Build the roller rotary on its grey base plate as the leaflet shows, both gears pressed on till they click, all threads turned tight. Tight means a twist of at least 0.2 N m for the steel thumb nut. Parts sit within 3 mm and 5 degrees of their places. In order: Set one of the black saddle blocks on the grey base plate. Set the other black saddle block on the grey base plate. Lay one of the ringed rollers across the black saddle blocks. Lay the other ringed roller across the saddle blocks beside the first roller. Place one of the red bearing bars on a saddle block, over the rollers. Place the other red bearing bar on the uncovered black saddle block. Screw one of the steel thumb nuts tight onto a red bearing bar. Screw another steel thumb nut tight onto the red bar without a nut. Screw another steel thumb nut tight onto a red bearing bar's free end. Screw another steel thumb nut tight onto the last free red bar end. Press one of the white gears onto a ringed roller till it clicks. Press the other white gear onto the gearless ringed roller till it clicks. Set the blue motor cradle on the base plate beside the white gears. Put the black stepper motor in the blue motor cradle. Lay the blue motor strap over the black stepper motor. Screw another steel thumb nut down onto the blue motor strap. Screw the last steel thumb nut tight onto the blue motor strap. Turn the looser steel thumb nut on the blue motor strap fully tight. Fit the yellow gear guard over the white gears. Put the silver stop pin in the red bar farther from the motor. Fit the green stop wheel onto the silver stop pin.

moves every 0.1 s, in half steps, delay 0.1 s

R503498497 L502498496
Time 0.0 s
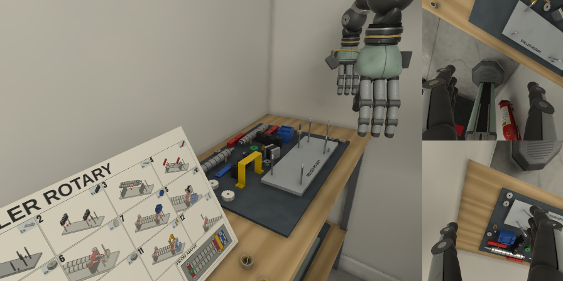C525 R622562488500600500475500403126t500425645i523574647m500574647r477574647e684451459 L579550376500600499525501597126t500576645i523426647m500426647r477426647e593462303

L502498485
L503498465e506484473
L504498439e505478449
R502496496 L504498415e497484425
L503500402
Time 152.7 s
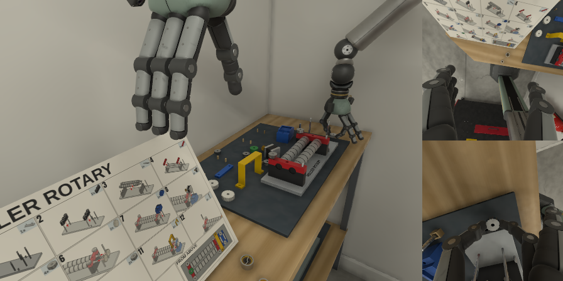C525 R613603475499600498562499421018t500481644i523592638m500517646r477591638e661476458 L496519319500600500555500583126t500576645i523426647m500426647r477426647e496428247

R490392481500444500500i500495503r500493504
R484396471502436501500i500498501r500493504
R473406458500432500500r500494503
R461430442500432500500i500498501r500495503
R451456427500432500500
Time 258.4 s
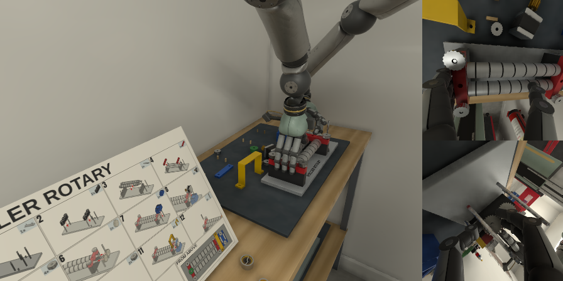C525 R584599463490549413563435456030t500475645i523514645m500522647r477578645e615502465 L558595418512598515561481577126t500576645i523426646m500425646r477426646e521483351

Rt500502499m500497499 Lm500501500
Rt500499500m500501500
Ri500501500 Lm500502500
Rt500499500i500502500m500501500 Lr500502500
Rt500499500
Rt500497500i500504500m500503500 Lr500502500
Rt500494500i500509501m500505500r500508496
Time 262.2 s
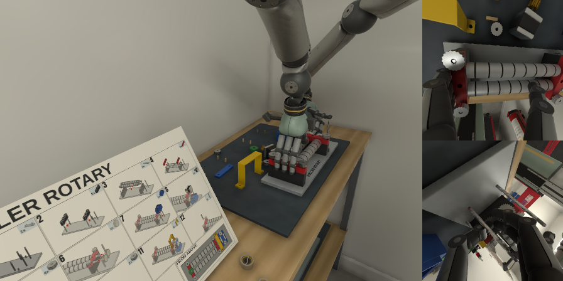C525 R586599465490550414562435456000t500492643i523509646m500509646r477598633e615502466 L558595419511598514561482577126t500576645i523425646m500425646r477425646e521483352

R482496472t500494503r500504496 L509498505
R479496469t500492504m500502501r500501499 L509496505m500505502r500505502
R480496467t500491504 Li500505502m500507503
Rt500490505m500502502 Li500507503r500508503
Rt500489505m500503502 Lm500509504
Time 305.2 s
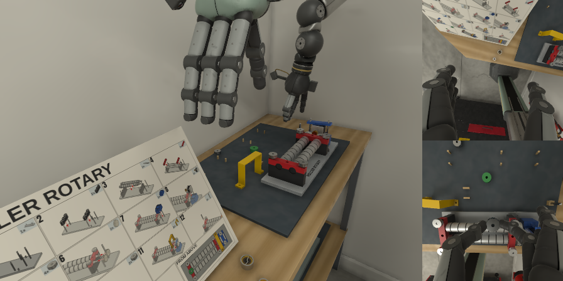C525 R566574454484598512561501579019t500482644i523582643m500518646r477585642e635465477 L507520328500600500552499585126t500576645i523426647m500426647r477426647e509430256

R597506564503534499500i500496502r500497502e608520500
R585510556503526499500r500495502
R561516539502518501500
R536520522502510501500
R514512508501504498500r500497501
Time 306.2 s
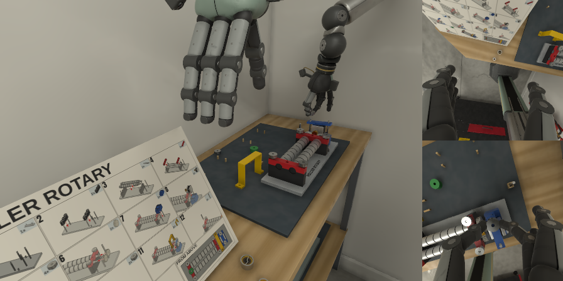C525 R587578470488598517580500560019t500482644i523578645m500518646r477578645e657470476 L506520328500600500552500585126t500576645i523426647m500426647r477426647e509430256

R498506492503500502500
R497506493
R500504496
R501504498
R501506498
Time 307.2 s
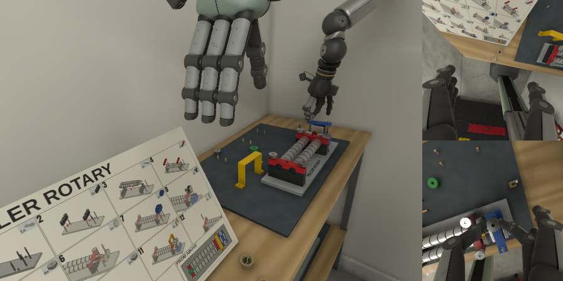C525 R587582469487598518580499560019t500482644i523578645m500518646r477578645e655471476 L507520328500600500552500585126t500576645i523426647m500426647r477426647e509430256

hold
hold
R501500498498500499500t500508497m500486495
R501500498495500497500t500503499m500495499
R500498500488500493500t500499500m500501500
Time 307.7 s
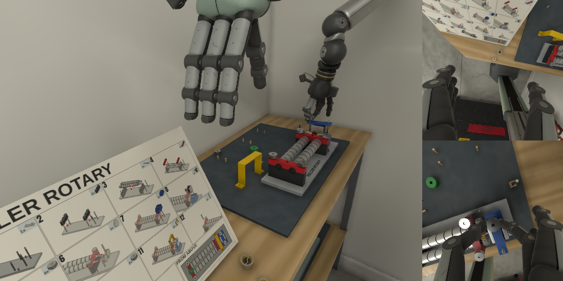C525 R587583469488598517580499560019t500482644i523578645m500518646r477578645e654471476 L507520328500600500552500585126t500576645i523426647m500426647r477426647e509430256

R499498502482500487500
R489498510479500485500t500499500
R480498514479500485500t500499500m500501500
R486496496486500492500t500498500
R500496472
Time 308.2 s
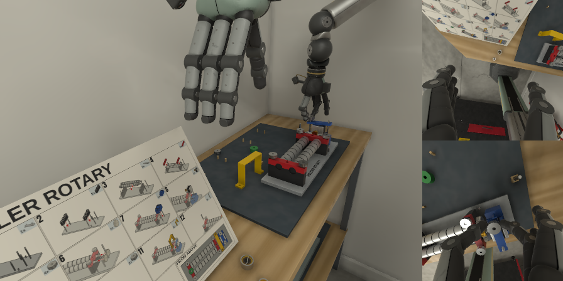C525 R585583470498600502580500560023t500480644i523578645m500521646r477578645e647470477 L507520328500600500552500585126t500576645i523426647m500426647r477426647e509430256

R515498455t500499500m500498499
R526498453m500494498
R538498483m500491498
R547498519t500499500i500503499r500503499
R518500536i500514492m500499500r500512493e514492499
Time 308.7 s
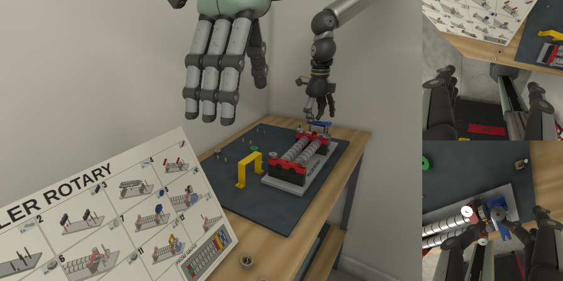C525 R589583464499600500580501560026t500479644i523578645m500522646r477578645e650471477 L507520328500600500552500585126t500576645i523426647m500426647r477426647e509430256

R483500539t500498500i500517490m500501501r500514492
R470498542i500517489r500514492
R469498547r500510494
R464500513t500506499r500507495
R459498475i500502498
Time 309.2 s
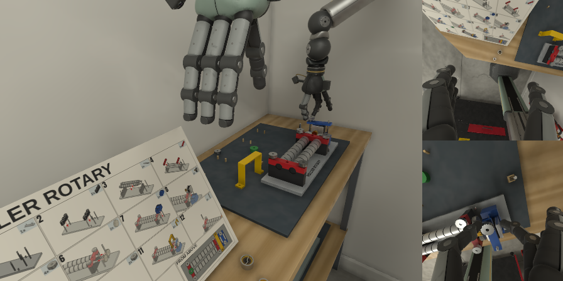C525 R586583474500600500580501560030t500474645i523597634m500521647r477596635e647470477 L506521328500600500552500585126t500576645i523426647m500426647r477426647e509430256

R485498458t500502500i500503497r500504496
R519498458i500504497r500504497
R532496454
R535498451r500502498
R540498484t500499500m500491498
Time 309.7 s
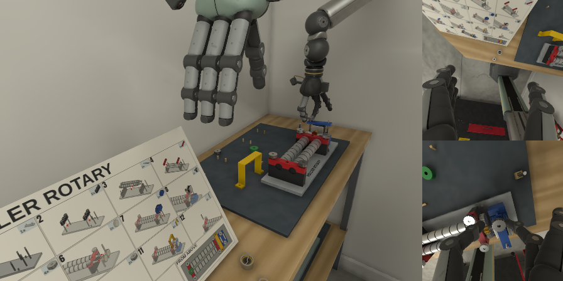C525 R586583466500600500580500560035t500477645i523602630m500529648r477601630e646470477 L507520328500600500552500585126t500576645i523426647m500426647r477426647e509430256

R546498521m500496499
R518500536m500499500r500501499
R483500539i500500499
R471500541e465494504
R470498545t500504499i500501499e467492504
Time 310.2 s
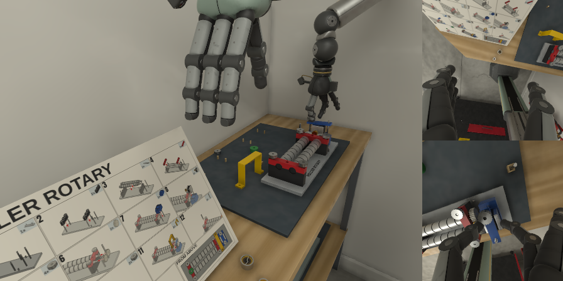C525 R590583470499600499580501560033t500472646i523601630m500522647r477602629e650470477 L507520328500600500552500585126t500576645i523426647m500426647r477426647e509430256

R464500513t500507499
R458500477
R485498458t500502500
R519496458
R532496454t500499500
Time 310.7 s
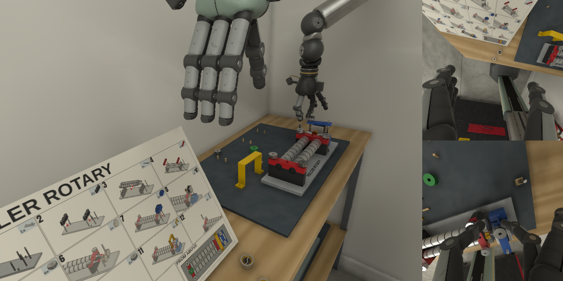C525 R582583470499600500580500560030t500477645i523603629m500524647r477602629e645470477 L506520328500600500552500585126t500576645i523426647m500426647r477426647e509430256

R535498451
R541498483m500491498
R546498521
R519500537m500499500
R483500539
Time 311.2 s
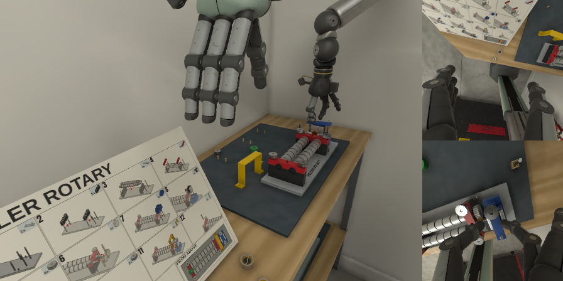C525 R592583465499600500580501560027t500476645i523603629m500521647r477602629e653471477 L507520328500600500552499585126t500576645i523426647m500426647r477426647e509430256

R470498542m500501500
R470498545t500504499e467492504
R464500513
R457500474t500505499
R485498458t500502500
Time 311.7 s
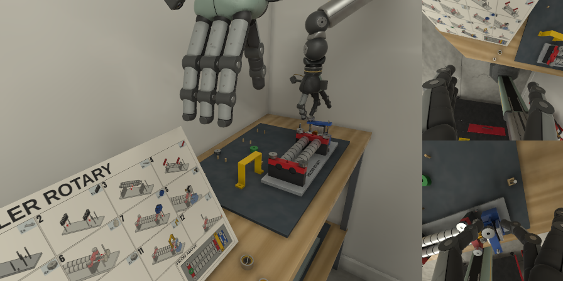C525 R585583474499600499580501560029t500475645i523603629m500522647r477602629e647470477 L506520328500600500552500585126t500576645i523426647m500426647r477426647e509430256

R519496458
R534498455
R531498449m500494499
R515496464t500499500m500491498
Rm500496499
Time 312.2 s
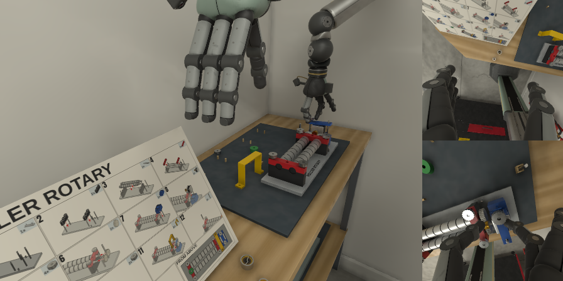C525 R587583463499600500580501560029t500477645i523603629m500524647r477602629e648470477 L507520328500600500552500585126t500576645i523426647m500426647r477426647e509430256

R499500497m500499500
hold
hold
hold
hold
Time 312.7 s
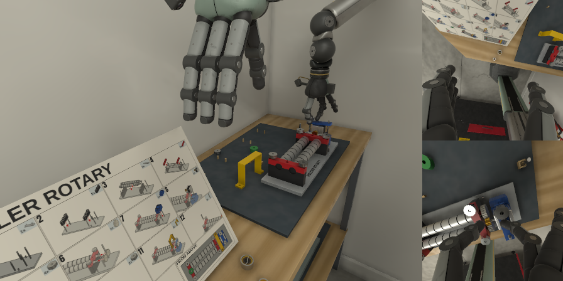C525 R587583462500600500580501560028t500476645i523603629m500522647r477602629e647471477 L506520328500600500552500585126t500576645i523426647m500426647r477426647e509430256

R503498499
R503498499
hold
hold
hold
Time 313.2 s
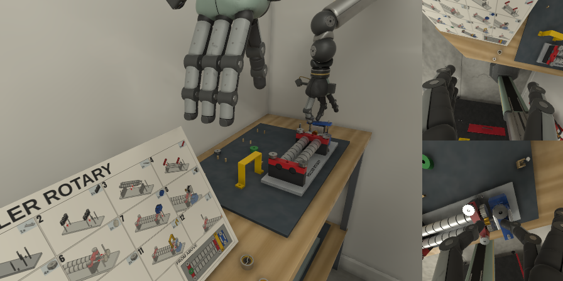C525 R588583462499600500580501560028t500476645i523603629m500522647r477602629e648471477 L506520328500600500552500585126t500576645i523426647m500426647r477426647e509430256

R527498517
R545498534
R521498539
R484498537
R469498540t500501500
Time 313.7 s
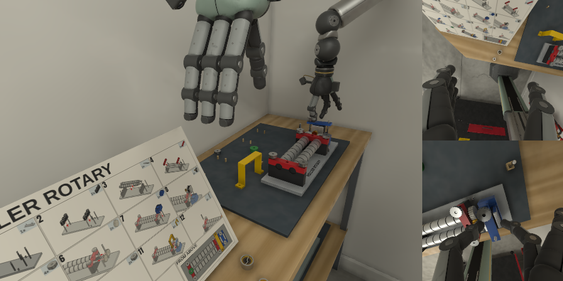C525 R592583468499600499580501560030t500474645i523603629m500522647r477602629e653470477 L507520328500600500552500585126t500576645i523426647m500426647r477426647e509430256

R465498546e465490504
R462502517t500508499e456494504
R458500477t500507499
R485498458t500502499
R520496459
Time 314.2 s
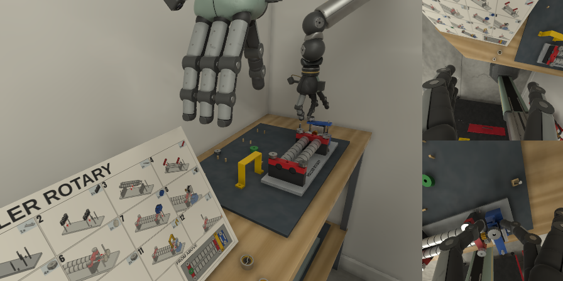C525 R582583471499600500580501560027t500477645i523603629m500522647r477602629e644470477 L506520329500600500552500585126t500576645i523426647m500426647r477426647e509430256

R535498454t500499500
R535498451
R540498484m500492498
R545500523m500497499
R517500538
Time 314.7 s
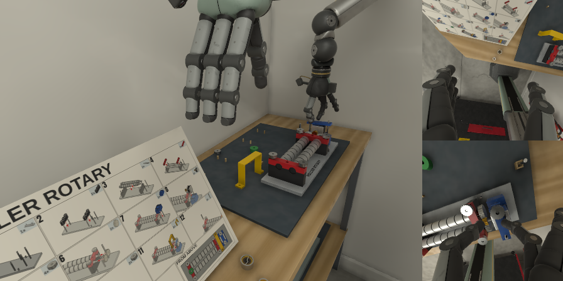C525 R590583464499600500580500560029t500476645i523603629m500522647r477602629e650470477 L507520328500600500552500585126t500576645i523426647m500426647r477426647e509430256

R484500537
R471498541m500501500
R468498546t500504499
R462500517t500507498e453492504
R458500477t500507498e447496503
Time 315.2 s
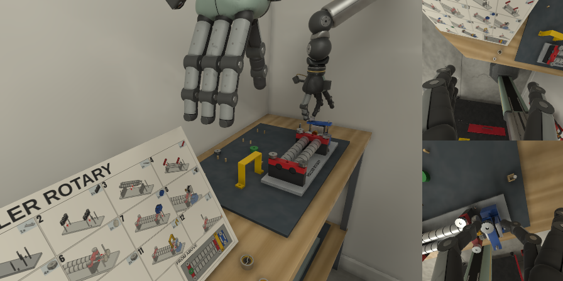C525 R587583474499600500580501560032t500472646i523603629m500522646r477602629e649470477 L506520328500600500552499585126t500576645i523426647m500426647r477426647e509430256

R484496460t500502499e471500501
R520496459
R534496455t500499500
R535498451t500499501m500494499
R540498484m500492499
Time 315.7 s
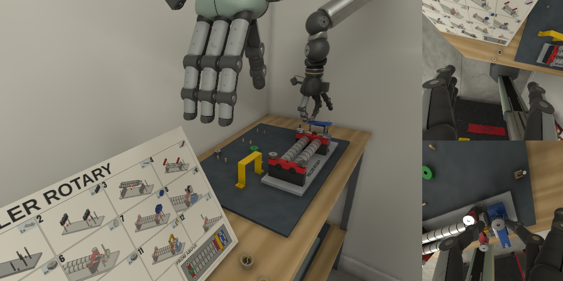C525 R587583465499600500580501560032t500477644i523603629m500527647r477602629e648470477 L507520328500600500552500585126t500576645i523426647m500426647r477426647e509430256

R545500523m500496500
R518500539m500499500
R483498539
R471498541m500501500
R469498544t500505499
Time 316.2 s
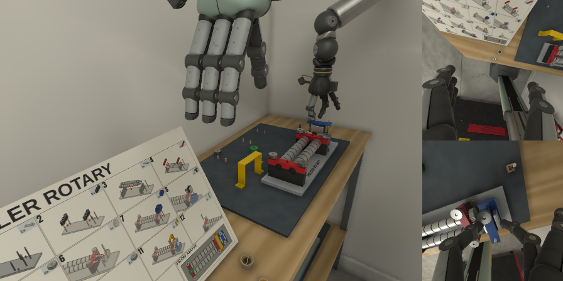C525 R591583469499600499580501560031t500472646i523603629m500521647r477602629e652470477 L507520328500600500552500585126t500576645i523426647m500426647r477426647e509430256

R463500515t500508498
R458500477
R485498458t500502499
R520496456e503498499
R532496454t500499500
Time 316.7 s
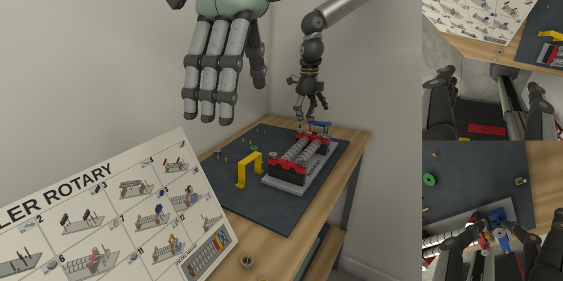C525 R582583470499600500580500560028t500477645i523603629m500522647r477602629e644471477 L506520328500600500552500585126t500576645i523426647m500426647r477426647e509430256

R533498452m500494499
R540500484m500492498
R545498523m500496499
R518498539m500499500
R486500538
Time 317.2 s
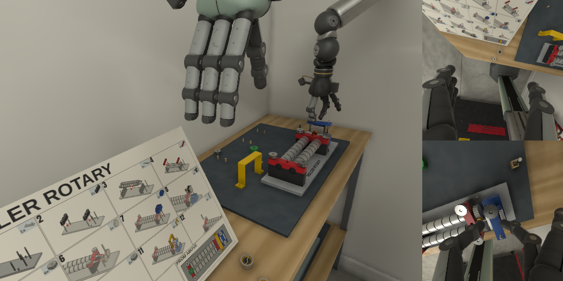C525 R592583466499600500580501560027t500476645i523603629m500521646r477602629e653470477 L507520328500600500552499585126t500576645i523426647m500426647r477426647e509430256

R471500541m500501500
R471500548t500504500
R482502517t500507499
R491500480t500507499
R504496467t500502499
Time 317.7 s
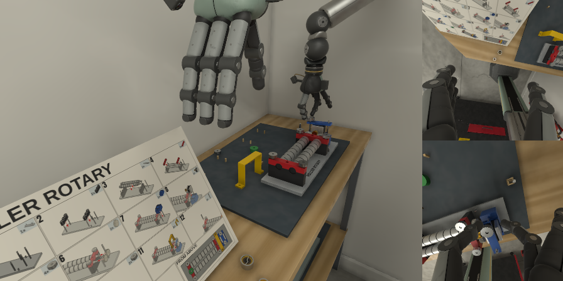C525 R586583474500600500580501560029t500475645i523603629m500522646r477602629e648470477 L506521328500600500552500585126t500576645i523426647m500426647r477426647e509430256

R512494472
R510494483t500499500
hold
hold
hold
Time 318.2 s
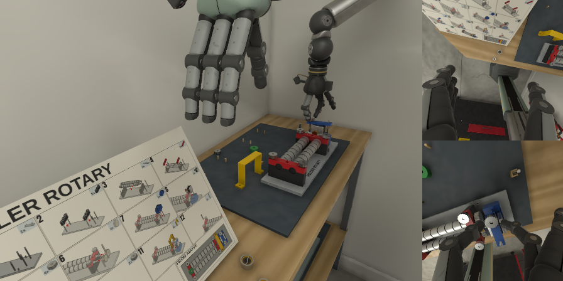C525 R588582469499600500580501560028t500476645i523603629m500522646r477602629e650470477 L507520328500600500552500585126t500576645i523426647m500426647r477426647e509430256

hold
hold
R502498497
R499498497
hold
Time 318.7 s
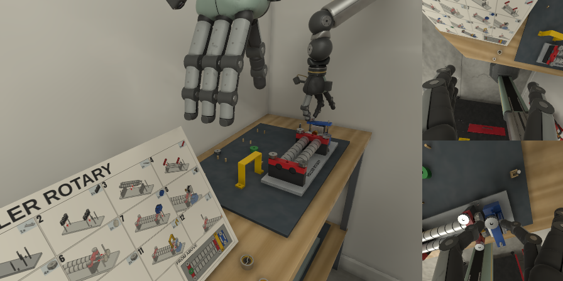C525 R588582469499600500580501560028t500476645i523603629m500522646r477602629e649470477 L507520328500600500552500585126t500576645i523426647m500426647r477426647e509430256

hold
hold
hold
R491500506
R481502512499500497500e466496503
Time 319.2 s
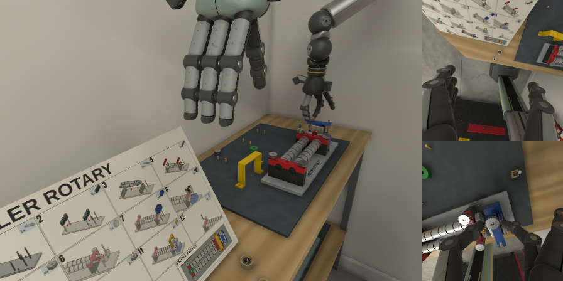C525 R587582469499600500580501560028t500476645i523603629m500522646r477602629e649470477 L506520328500600500552500585126t500576645i523426647m500426647r477426647e509430256

R484500495e468496502
R498498473e486500501
R514498457e504500500
R525498455m500495499
R540498484m500492499
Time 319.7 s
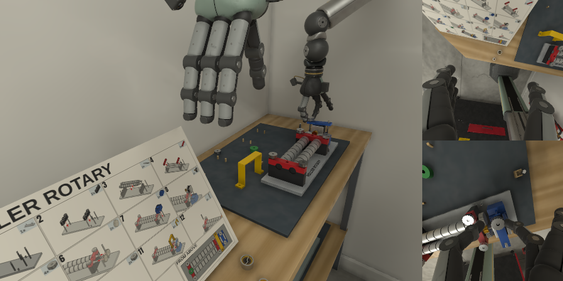C525 R586583467501600500580499560035t500476645i523603629m500528647r477602629e646470477 L506521328500600500552500585126t500576645i523426647m500426647r477426647e509430256

R549498520
R519498537m500499500
R483500539
R468500541
R468500546t500505499
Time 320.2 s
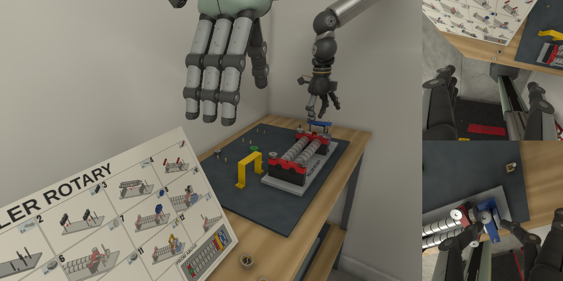C525 R590583470500600499580501560033t500471646i523603629m500521646r477602629e649470477 L507520328500600500552500585126t500576645i523426647m500426647r477426647e509430256

R463502515t500507499
R459500475
R485496458t500502500
R520496459e509494501
R533496457
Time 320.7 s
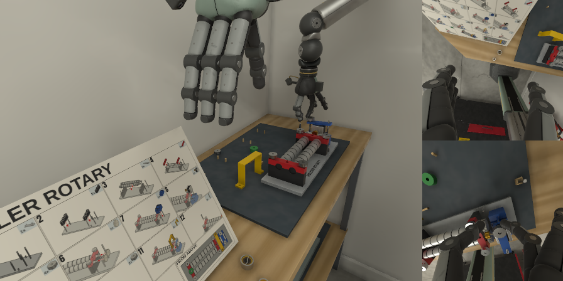C525 R583583470501600500580500560029t500477645i523603629m500524647r477602629e644470477 L506520328500600500552500585126t500576645i523426647m500426647r477426647e509430256

R532498451t500499500
R522498483m500493499
R515498518m500496499
R502498532m500499500
R492496525
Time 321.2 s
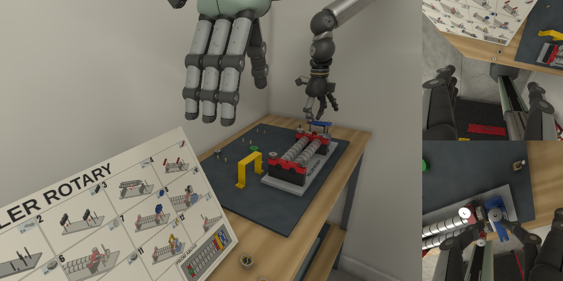C525 R589583466501600500580500560028t500476645i523603629m500522647r477602629e649470477 L507520328500600500552500585126t500576645i523426647m500426647r477426647e509430256

R492496514
hold
hold
hold
R502480497t500499500m500502500
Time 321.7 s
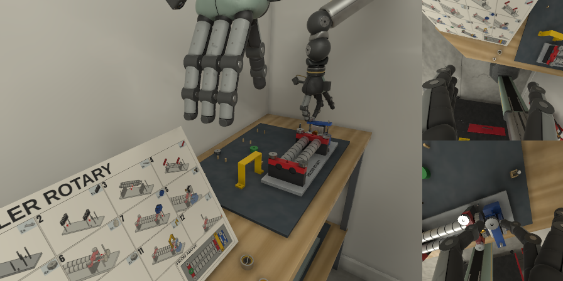C525 R587583469501600499580500560028t500476645i523603629m500522647r477602629e648470477 L507520328500600500552500585126t500576645i523426647m500426647r477426647e509430256

R495466497500502500500t500498500
R463470496498512503500
R425480492499526506500
R399490490498542508500m500501500
R384496486494554510500
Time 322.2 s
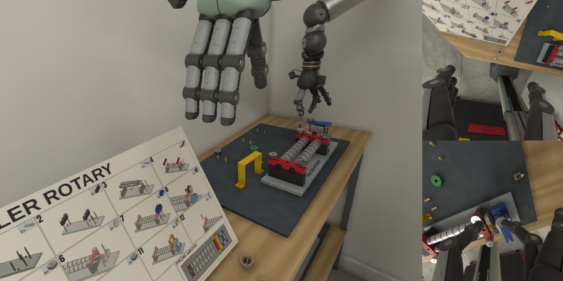C525 R579577469498600499586502552032t500474645i523603629m500524647r477602629e644468477 L507520328500600500552500585126t500576645i523426647m500426647r477426647e509430256

R377498486490562513500e415512493
R382498487488566512500e418512488
R386498487487568513500
R389500486486570512500
R392500488482568510500
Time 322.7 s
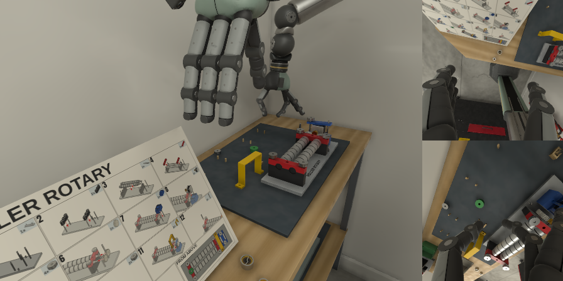C525 R544577466485599493599514490033t500474645i523603629m500524647r477602629e619473474 L506520328500600500552500585126t500576645i523426647m500426647r477426647e509429256

R388500488479568511500
R389510491479568511500
R391526490479568508500
R401552489477566507500
R417574490477562507500
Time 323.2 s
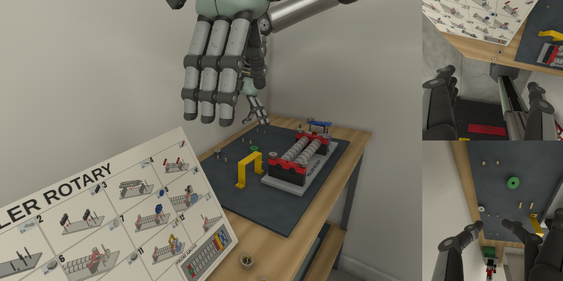C525 R513581463472595488571513431033t500474645i523603629m500524647r477602629e601485465 L506520328500600500552500585126t500576645i523426647m500426647r477426647e509429256

R443590494478552505500
R460592497481542505500
R478574498488530504500
R487550499493520503500
R496520500
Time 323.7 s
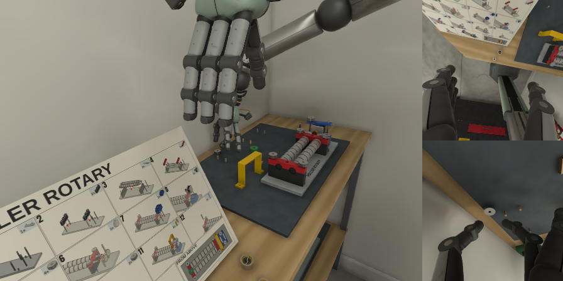C525 R500601462463592485540500408033t500474645i523603629m500524647r477602629e590499453 L506520328500600500552500585126t500576645i523426647m500426647r477426647e509429256

R501504498499502502500
hold
hold
hold
hold
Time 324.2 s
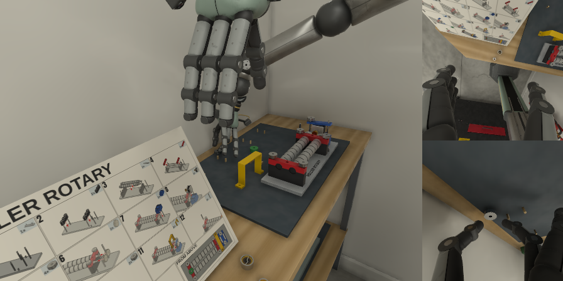C525 R499604462462591485536500407033t500474645i523603629m500524647r477602629e589502450 L506520328500600500552500585126t500576645i523426647m500426647r477426647e509429256

hold
R504496500
hold
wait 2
R503510499
R500522500
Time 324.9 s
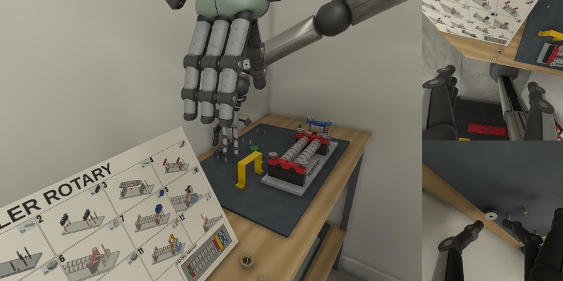C525 R499604462462591485536500407033t500474645i523603629m500524647r477602629e588502450 L506520328500600500552500585126t500576645i523426647m500426647r477426647e509429256

R502526501e473516467
R503520499t500502500m500498500e474514473
R503510499t500505500m500494500e482510480
hold
Rt500505500
